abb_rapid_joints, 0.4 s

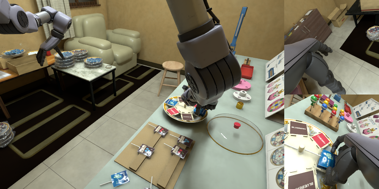R joints -21 28 71 -12 -27 72, 290 -553 51, 3 2 -100, 69 -72 0, 24, tips 15 19 109, 23 73 110, 5 43 73, -11 40 65, -27 38 58. L joints 39 -3 52 147 105 -63, 568 236 210, 8 -2 -100, 49 -87 6, 96, tips 15 12 123, 26 -105 124, 5 -106 125, -16 -106 122, -40 -102 103. Torso joints 669. Base. Camera -368 -214 572, 84 -5 -54, -5 -100 3
T_ROB_R: MoveAbsJ [-20.8,27.9,70.9,-11.5,-27.1,71.7], vmax, fine, tool0;
T_ROB_R: g_MoveTo 24.2;
T_ROB_R: Set_thumb [15.4,19.2,108.6];
T_ROB_R: Set_index [23.3,73.5,109.8];
T_ROB_R: Set_middle [5.0,43.4,73.5];
T_ROB_R: Set_ring [-11.3,40.1,64.6];
T_ROB_R: Set_little [-27.1,37.9,58.2];
T_ROB_L: MoveAbsJ [39.5,-2.9,51.7,146.5,105.2,-62.5], vmax, fine, tool0;
T_ROB_L: g_MoveTo 96.0;
T_ROB_L: Set_thumb [15.0,12.0,123.1];
T_ROB_L: Set_index [25.9,-105.4,124.4];
T_ROB_L: Set_middle [5.0,-106.2,125.3];
T_ROB_L: Set_ring [-16.1,-106.4,121.7];
T_ROB_L: Set_little [-39.7,-102.0,103.2];
Set_torso [669.4];
Set_base [0.0,0.0,0.0];

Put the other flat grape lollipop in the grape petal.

T_ROB_R: MoveAbsJ [-19.1,26.5,67.1,-14.2,-24.9,72.9], vmax, fine, tool0;
T_ROB_R: g_MoveTo 22.7;
T_ROB_R: Set_thumb [15.7,20.4,107.8];
T_ROB_R: Set_index [23.4,71.8,109.0];
T_ROB_R: Set_middle [5.0,43.4,72.7];
T_ROB_R: Set_ring [-11.4,40.1,64.7];
T_ROB_R: Set_little [-27.2,37.9,57.6];
